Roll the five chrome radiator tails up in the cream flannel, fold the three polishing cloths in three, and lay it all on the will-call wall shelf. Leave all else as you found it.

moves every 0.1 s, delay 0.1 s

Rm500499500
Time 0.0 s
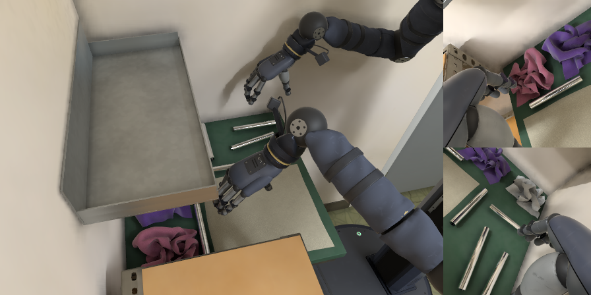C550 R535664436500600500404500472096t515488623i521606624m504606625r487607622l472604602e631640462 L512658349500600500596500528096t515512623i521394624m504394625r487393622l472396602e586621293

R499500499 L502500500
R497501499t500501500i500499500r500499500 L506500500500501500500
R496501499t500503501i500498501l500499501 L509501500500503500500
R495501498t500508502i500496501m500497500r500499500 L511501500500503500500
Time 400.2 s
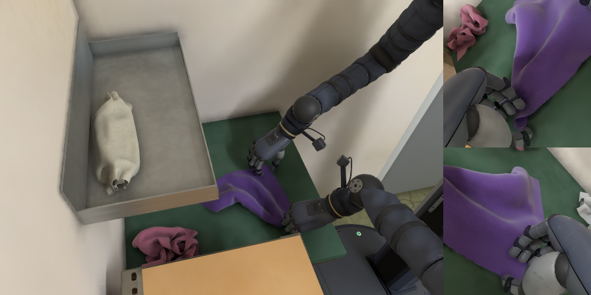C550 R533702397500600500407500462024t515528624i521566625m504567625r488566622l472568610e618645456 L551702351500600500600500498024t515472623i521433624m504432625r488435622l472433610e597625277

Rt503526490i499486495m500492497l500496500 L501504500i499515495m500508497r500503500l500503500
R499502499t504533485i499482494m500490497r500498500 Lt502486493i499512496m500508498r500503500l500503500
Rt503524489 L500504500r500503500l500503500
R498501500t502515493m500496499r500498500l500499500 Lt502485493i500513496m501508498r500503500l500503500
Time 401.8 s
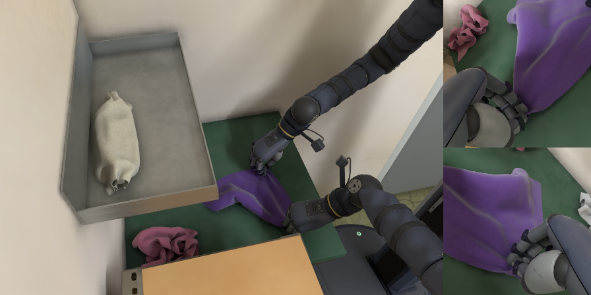C550 R532702396500600500407500462000t514552618i521554624m504554623r488553622l473555609e617645455 L550701350500600500600500498000t517454620i522442625m504442625r488445622l472444610e597625277

Rt505517491i499485494m500495498r500499500l500499500 Lm501509496l500502500
R498502501 L501503500m501510496
R498499501r500499500 L500501500500499499500t503477488i499519492r500501500
R498494502t505518490i500484493m501494497r500499500l500499500 L499496500
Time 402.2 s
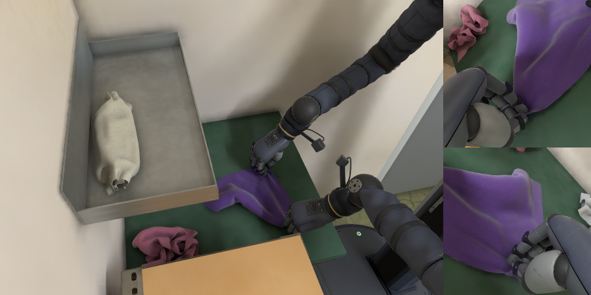C550 R532702396500600500407500462000t514552619i520555625m504553624r488552622l473554609e617645455 L550701350500600500600500499000t517454621i521441625m504442625r488447622l472445610e597625277

R500489501r500499500 L500491500i499520492m501510496r500501500l501501500
R502486500r500499500 L500488499
R502486500l500499500 L500487499500499500500r500501500
R501489500t500490506i497497501m500498502r500495500l500496500 L499489499t502479488i496520491m500507497r500501500l500501500
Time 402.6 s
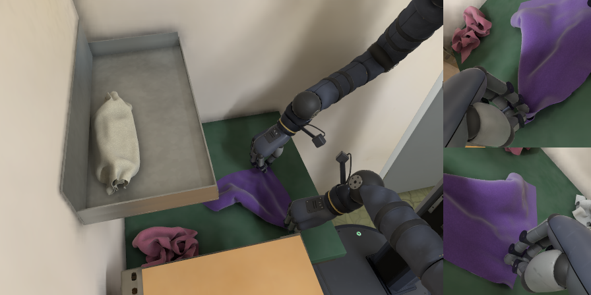C550 R532697397500600500407500462000t515553618i524553625m504554624r488551622l473553609e617644456 L550697350501600500600499499000t517451620i524442626m504446624r488448622l473446610e596624276

R500495500r500499500l500499500 Lr500501500
Rm500497501l500501500 L499499500
Rt502506498i498489496m500497498r500502500
Rt501505498i499490496 Lt507479489
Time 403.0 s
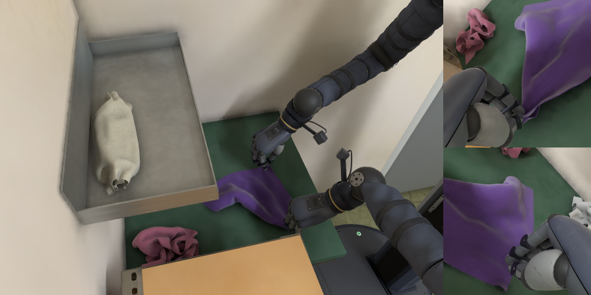C550 R532695397500600500407500462000t514547623i522555627m504551626r488550622l473552609e617644457 L549695350501600500600499500000t512451620i516442625m503447624r488449622l473447610e596623275

Rt501499500i499494498m500500499 Lr500501500
hold
Rt501497501i499496499 Li503521491l500501500
Rt500495501i500498499m500502500r500503500l500502500
R500501501500499500500t500490501i500506500m500505500r500506500l500505500
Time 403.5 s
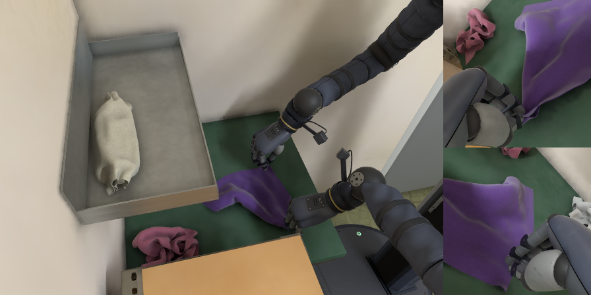C550 R532695397500600500407500462000t514547622i522554627m504552625r487551622l472553609e617644457 L549695350501600500600499500000t512451620i517441626m503446624r488450622l472447610e596623275

Rt500484502i501510501m500509501r500511500l501507500
R501501501500499500500t500490501i500507500m500505500r500506500l500506500
R501501500500499500500t500490500i500507499m500508500r500508500l500508500 Li503522491m502508496
R500502500500499500500t500495500i499502499m500505500r500504500
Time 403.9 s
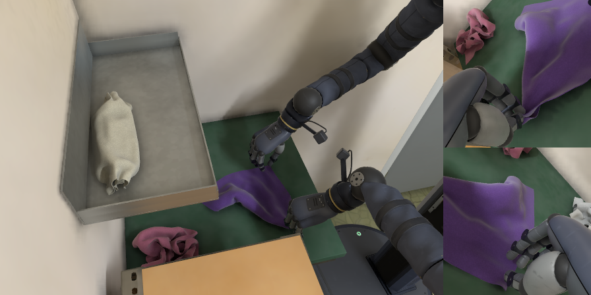C550 R532695397500600500408500461012t514534624i522562627m504559625r487560622l473560609e617644457 L549695350501600500600499500000t513451620i517441626m503446624r488450622l472448610e596623275

R500502501500499500500t501492500i499506499m500508500r500508500l500509500 Lt506478488
R500501501500499500500l500506500
R500501501500499500500t501493501i500506500m500507500r500507500l500507500 Lt506478488
R500501501500499500500l500505500
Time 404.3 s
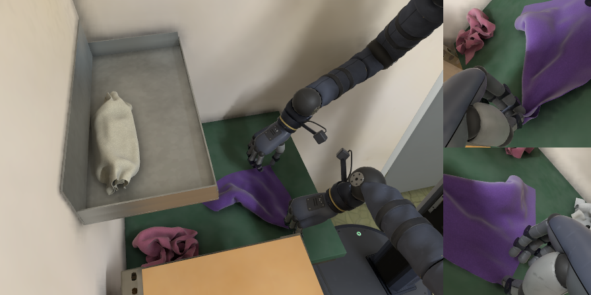C550 R532696397500600500409500459026t515526624i521568625m504567625r487568622l473570609e616643458 L549695350501600500600499500000t513451620i517441626m504446625r488450622l472448610e596623275

R500501501500499500500t500494501i500506500m500506500r500506500l500506500
R500501500500499500500t500496500
R501501500500499500500t500494500i500506500m500506500r500506500l500506500
R501501500500499500500
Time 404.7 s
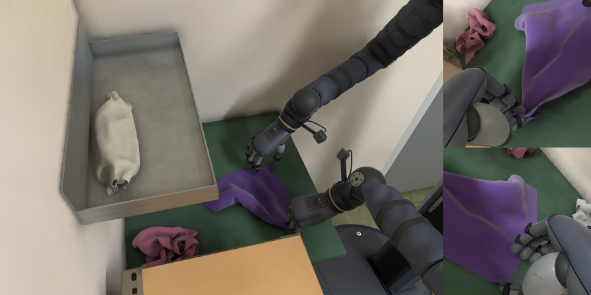C550 R532697397500600500409500458039t515520625i521574625m504574625r487574622l473576609e616643459 L549695350501600500600499500000t513451620i517441626m504446625r488450622l472448610e596623275

R500502500i500503500
R500502500
R500503500
R500503500
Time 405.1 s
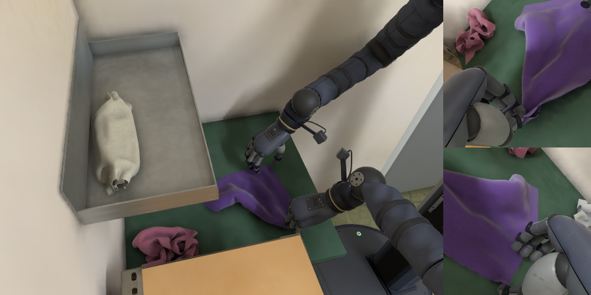C550 R532697398500600500410500457046t515516625i521577626m504578625r487578622l472580609e616643459 L549695350501600500600499500000t513451620i517441626m504446625r488450622l472448610e596623275

R500503500
R500503500
hold
hold
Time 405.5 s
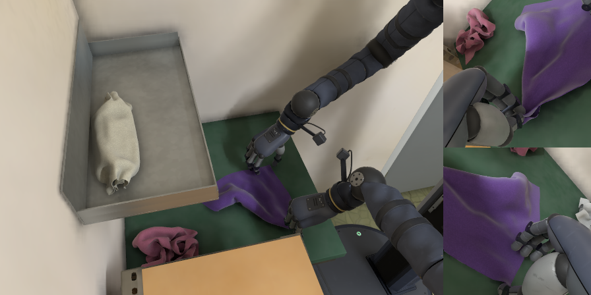C550 R532699398500600500409500457046t515516625i521578626m504578625r487578622l472580609e616643459 L549695350501600500600499500000t513451620i517441626m504446625r488450622l472448610e596623275

R500501500499500501500
R500502500499500502500
R501502500499500502500
R501502500499500502500
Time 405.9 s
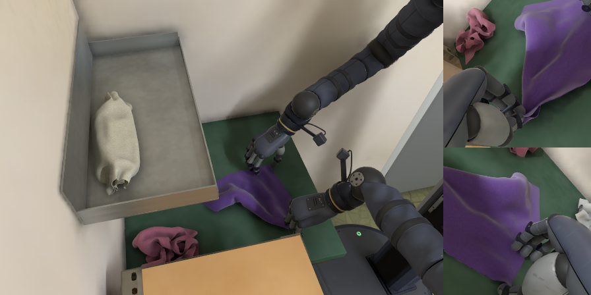C550 R532700397498600499410498457046t515516625i521578626m504578625r487578622l472580609e617643459 L549695350501600500600499500000t513451620i517441626m504446625r488450622l472448610e596623275

R501503500499500502500
R500503500499500502500
R500502500
hold
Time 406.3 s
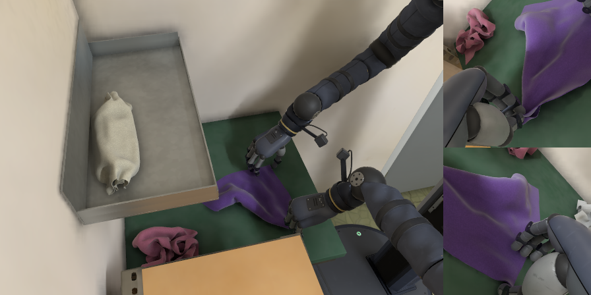C550 R532701397495600498410495457046t515516625i521578626m504578625r487578622l472580609e619643459 L549695350501600500600499500000t513451620i517441626m504446625r488450622l472448610e596623275

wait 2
R500502500
R500503500
R500502499
R500503499
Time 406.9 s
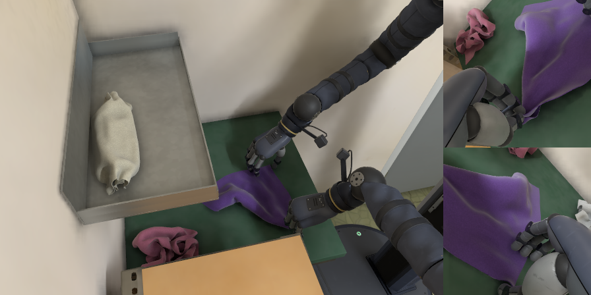C550 R532701397495600498410495457047t515516625i521578626m504578625r487578622l472580609e619643458 L549695350501600500600499500000t513451620i517441626m504446625r488450622l472448610e596623275

R500503500
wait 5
Rt501501500
hold
hold
R500502500t501504500i500498500m500499500r500498500l500498500
Rt501509499i500495499m500497499
R498502499t502518497i500491499m500495499r500495500l500495500
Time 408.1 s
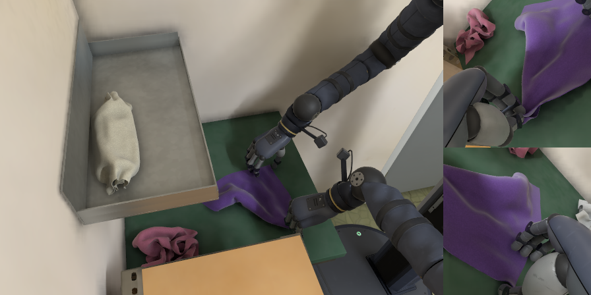C550 R532701397496600498410495457047t515516624i521577626m504578625r487577622l472580609e618643458 L550695350501600500600499500000t513451620i517441626m504446625r488450622l472448610e596623275

Rt503530492i499486497m500492498r500495500l500495500
R497501498t502527492i499487497m500492498r500494500l500494500
R498500499t502523491i499486496m501490498r500494500l500494500
R498501499t501515495i500489498m501491499r500493500l500493500
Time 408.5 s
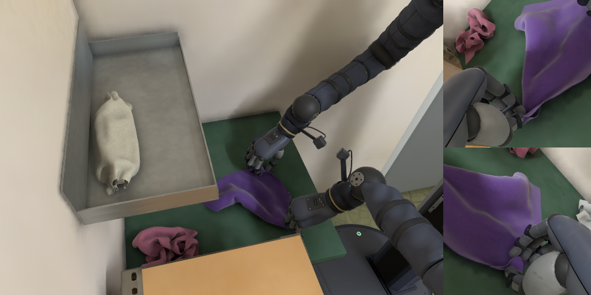C550 R531702397496600498410495457010t517542618i520563623m504570623r487571622l472574609e618643458 L549695350501600500600499500000t513451620i517441626m504446625r488450622l472448610e596623275

R499502499t501508498r500494500l500494500
R499502499t501509497i500489497m500494499r500494500l500494500
R498501499t501507498i500489497m500496500r500494500l500494500
R498501499t501509497i500488497m500496500l500495500
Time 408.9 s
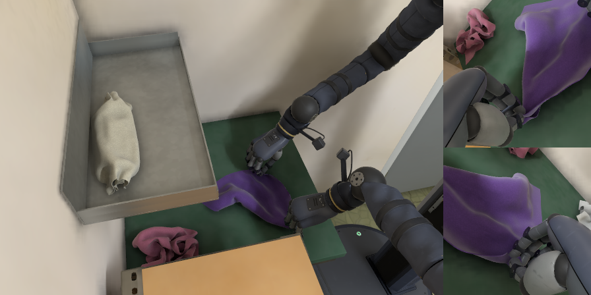C550 R531702396495600498410495457000t517549617i521560623m505560622r487564622l472566609e617644457 L550695350501600500600499500000t513451620i517441626m504446625r488450622l472448610e596623275

R498502499m500497500r500496500l500496500
R497502499t501514494i499485495m500495499r500497500l500497500
Rr500497500l500497500
R497502499t501516492i499484494m500495499r500497500
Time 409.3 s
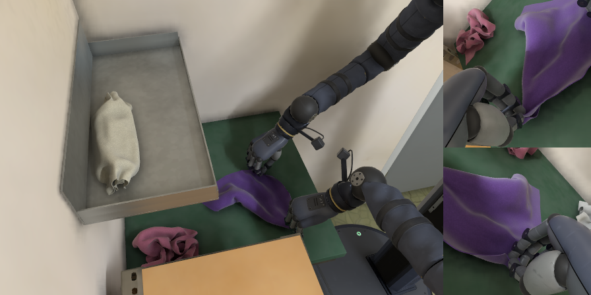C550 R530702396495600498410495458000t517549619i521558624m505557623r487558622l472560609e617644457 L550695350501600500600499500000t513451620i517441626m504446625r488450622l472448610e596623275

R497502499t502517491i499483493m500495498r500497500l500497500
R497502499t502518491m500494498
Ri499483493
Ri499482493r500499499
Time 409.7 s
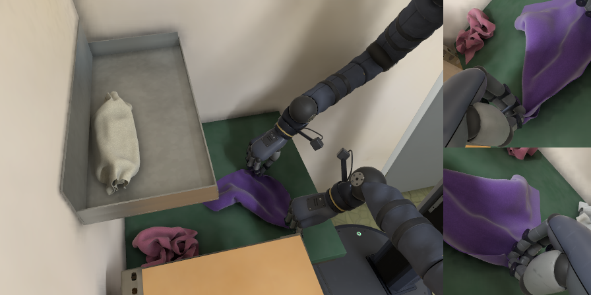C550 R529702396495600497410495457000t517549619i521558625m504555623r487555622l472557609e616644457 L550695350501600500600499500000t513451620i517441626m504446625r488450622l472448610e596623275

Rt502519490m500494498r500498500l501499500
Rl501498500
Ri499481492m500493497
Rt502520489r500499500
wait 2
R499503500500500500500
R499501501i500480492 L499499500
R499498501 L498498499
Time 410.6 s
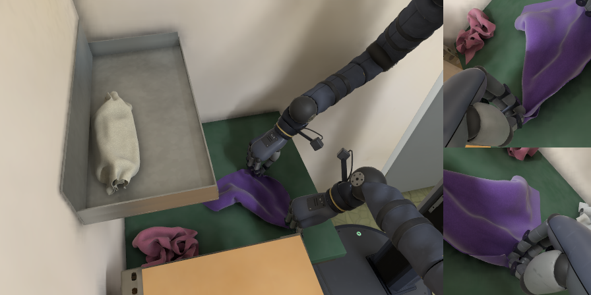C550 R529702396495600497410494457000t516549620i520558625m503554624r487552622l473554609e616644456 L550695350501600500600499500000t513451620i517441626m504446625r488450622l472448610e596623275

R500494501l500499500 L497495499
R502489500r500499500 L496492499500500501500
R503486501t502521489 L496491499
R503484501501501499500 L497490499500499501500
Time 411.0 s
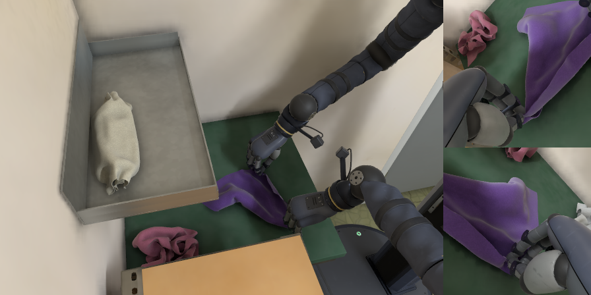C550 R530699396495600497410495457000t517549620i521558626m503553623r487552622l473554609e616644457 L548693350500600500600500500000t513451620i517441626m504446625r488450622l472448610e596623275

R502484501m501494497 L496489499500499501500
R502484501t502521488i498479491m501493497r500499500l500499500 L495490499
R502485501 L495490499500500501500
R502485501 L496490499500499501500
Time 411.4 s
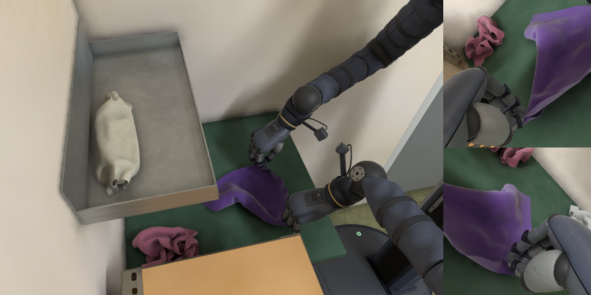C550 R531692396496600498409496458000t517550620i521558626m504554624r487551622l473553609e616643459 L546689349499600500600501501000t513451620i517441626m504446625r488450622l472448610e595621274

R503485501m501493497 L496490499500499501500
R503485501500501499500 L496490499e495494499
R502488501 L496492499500500501500e495494499
R501491500 L497494499
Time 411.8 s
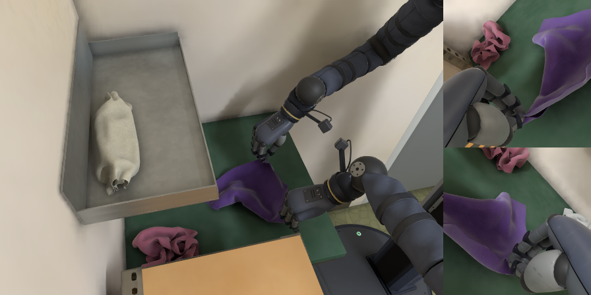C550 R532686397497600498409496459000t516550620i519558626m504553624r487550622l473552609e616642461 L545684349498600500600502502000t513451620i517441626m504446625r488450622l472448610e593619273

R501495500 L499496500
L500498500
R500499500
hold
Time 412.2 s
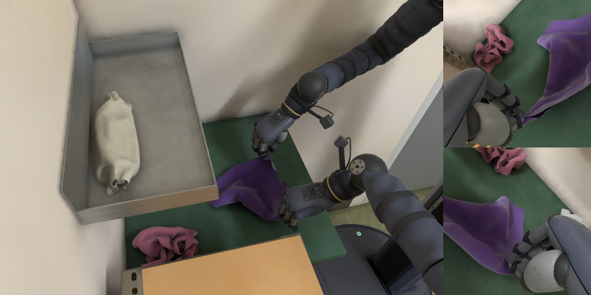C550 R532683397497600498409496459000t516550620i519558626m504553624r487550622l473552609e616641461 L544682349497600500600503502000t513451620i517441626m504446625r488450622l472448610e593618273

R500500500
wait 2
Re505503494
Re513510482
Re518515472
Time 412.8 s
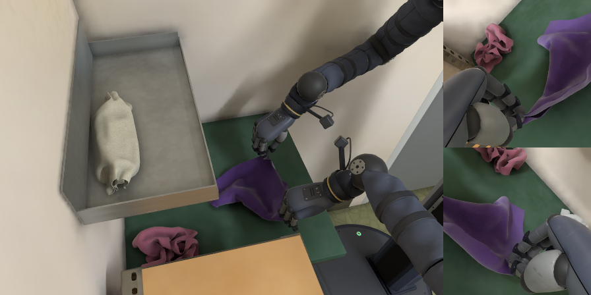C550 R532683397497600498409496459000t516550620i519558626m504553624r487550622l473552609e616642460 L544682349497600500600503502000t513451620i517441626m504446625r488450622l472448610e593618273

Re518515468
Re516514466
Re515512465
Re514510463
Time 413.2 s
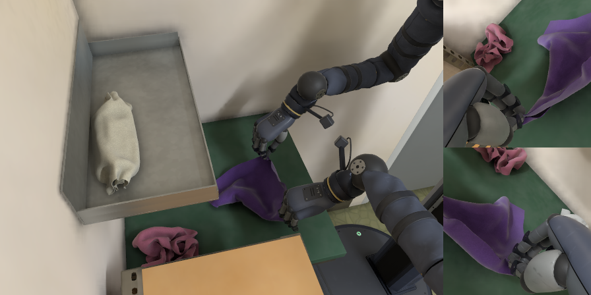C550 R532683397497600498409496459000t516550620i519558626m504553624r487550622l473552609e624648447 L544682349497600500600503502000t513451620i517441626m504446625r488450622l472448610e593618273

Re512508463
Ri501478491e507505476
R500500500501500500500
hold
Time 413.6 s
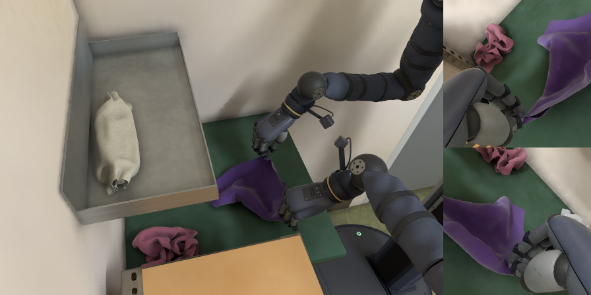C550 R532683397497600498409496459000t516550620i518558626m504553624r487550622l473552609e629652433 L544682349497600500600503502000t513451620i517441626m504446625r488450622l472448610e593618273

Rl500499500
Rr500499500
Rt504522488
hold
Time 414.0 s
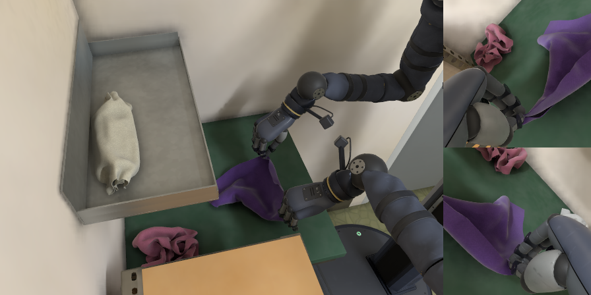C550 R532683397497600499409497459000t515550620i517558626m504553624r487550622l473552609e629652433 L544682349497600500600503502000t513451620i517441626m504446625r488450622l472448610e593618273

hold
R500499500
R500496500m501492496 L499497500500500501500
R499493500500500501500e497499509 L499493500
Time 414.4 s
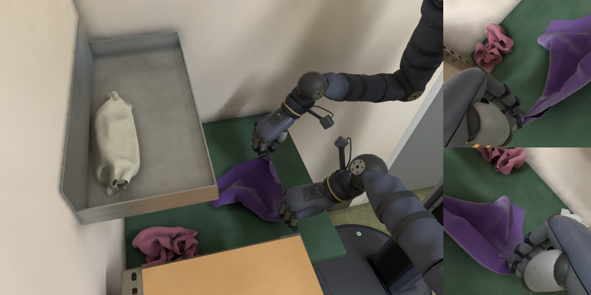C550 R532683397497600499409497459000t516550621i516559626m504553624r487549622l473551609e629652433 L544682349497600500600503502000t513451620i517441626m504446625r488450622l472448610e593618273

R499489501499500501500t503522487e494497517 L499489500
R499486501499500501500e494498512 L499486500499500501500
R498483501 L498483500499500502500
R498481501499500501500 L498481500
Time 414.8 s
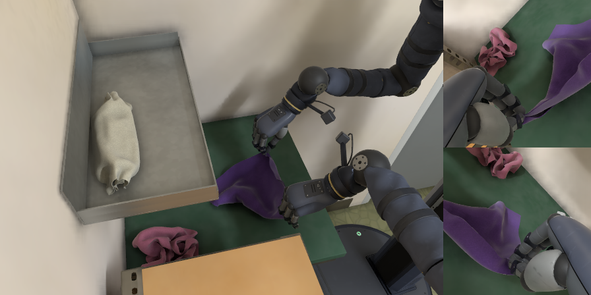C550 R532678397496600498409495459000t516550621i516558626m504553624r487549622l473551609e627651438 L543678349495600500600505502000t513451620i517441626m504446625r488450622l472448610e592616272

R498478501499500502500 L498479500500500502500
R498477501 L498477500
R497476501499500502500 L498477500500500502500e494489497
R496476501 L497477500500500502500e494488497
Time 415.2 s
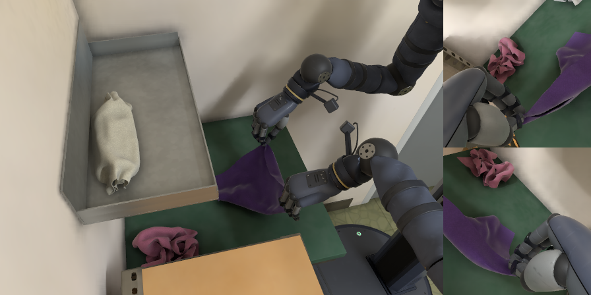C550 R531669398493600497409493459000t516550621i516558626m504553624r487549622l473551609e624651439 L542668349493600500600507502000t513451620i517441626m504446625r488450622l472448610e590613271

R497476501499501501500 L497476500500500502500e495490498
R498477501499501502500 L498476500500499502500e495491499
R498477501 L498477500500500502500e495490499
R497476501500500501500 L498477501500500502500e495490499
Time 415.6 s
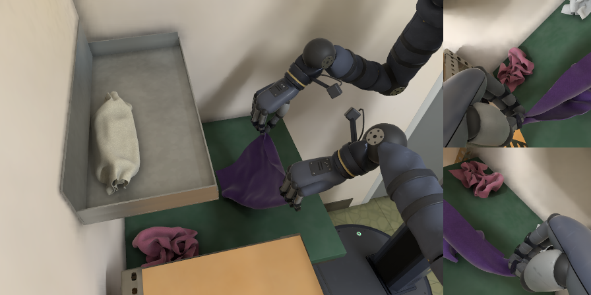C550 R529658398490599495409489460000t516550621i516558626m504553624r487549622l473551609e619651439 L541658349489599500599511503000t513451620i517441626m504446625r488450622l472448610e588609270

R497476502499500502500 L497477500e495490499
R497476502499500502500 L497477500500500502500e495490499
R497476501499500502500 L497476500
R497476501 L498477500500500502500
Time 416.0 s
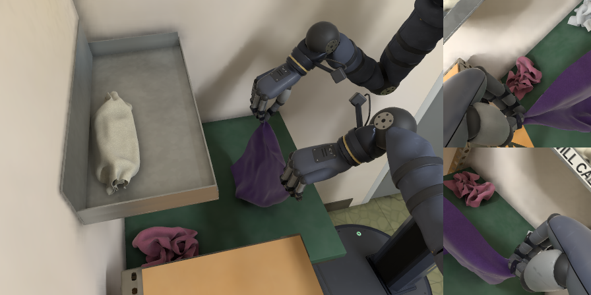C550 R528648399488599495409487460000t516550621i516558626m504553624r487549622l473551609e613651439 L539648349487599500599514502000t513451620i517441626m504446625r488450622l472448610e586604270

R498478501499500501500 L498478500500500502500
R498480501499500502500 L498480500
R498482501 L498482501500500502500
R498485501 L499485500
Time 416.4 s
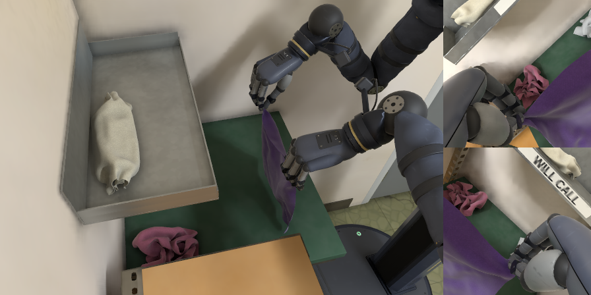C550 R527638399485599493410484461000t517550621i516558626m504552624r487549622l473551609e605650439 L538638349484599500599516502000t513451620i517441626m504446625r488450622l472448610e584600270

R498488500500500501500 L499489500
R499491500 L499492500e497492500
L500495500499500501500
hold
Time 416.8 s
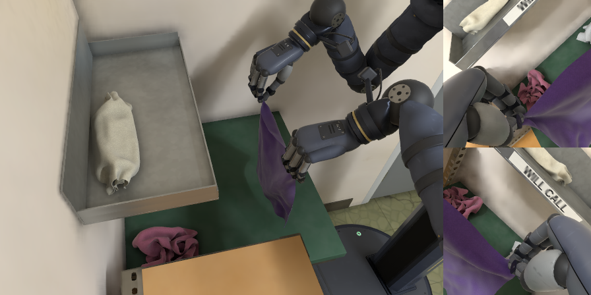C550 R526632400484598493410483461000t517550621i516558626m504552624r487549622l473551609e600649439 L538633349483599500598517503000t513451620i517441626m504446625r488450622l472448610e583597270

R500500500 L500500500500500500500
L500500500
hold
hold
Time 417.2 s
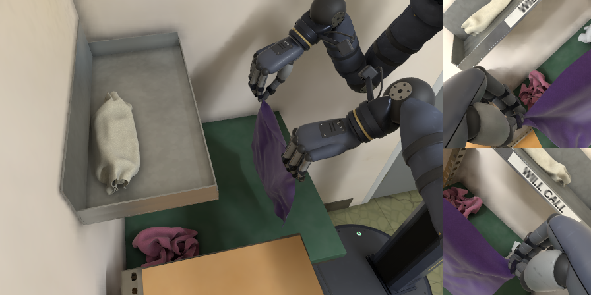C550 R526632400484598493410483461000t517550621i516558626m504552624r487549622l473551609e600649439 L538632349482598499598518502000t513451620i517441626m504446625r488450622l472448610e582597270

hold
hold
hold
hold
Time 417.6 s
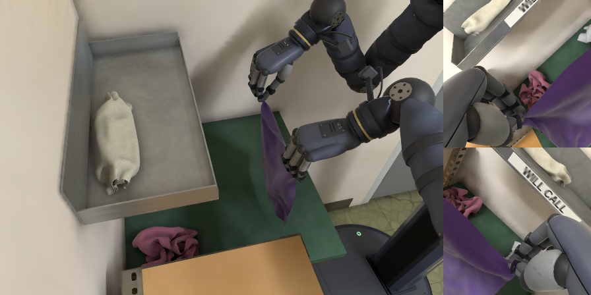C550 R526632400484598493410483461000t517550621i516558626m504552624r487549622l473551609e600649439 L538632349482598499598518502000t513451620i517441626m504446625r488450622l472448610e582597270

hold
hold
hold
hold
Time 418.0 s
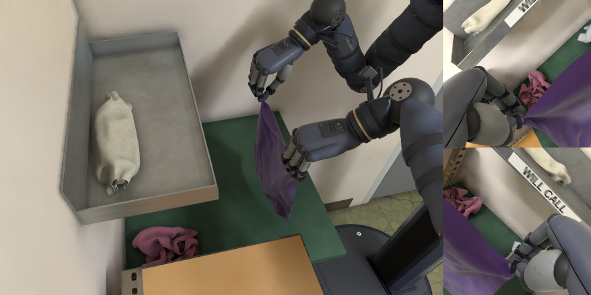C550 R526632400484598493410483461000t517550621i516558626m504552624r487549622l473551609e600649439 L538632349482598499598518502000t513451620i517441626m504446625r488450622l472448610e582597270

hold
hold
hold
hold
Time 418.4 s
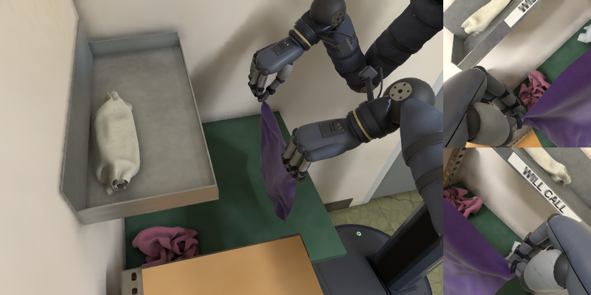C550 R526632400484598493410483461000t517550621i516558626m504552624r487549622l473551609e600649439 L538632349482598499598518502000t513451620i517441626m504446625r488450622l472448610e582597270

hold
hold
hold
hold
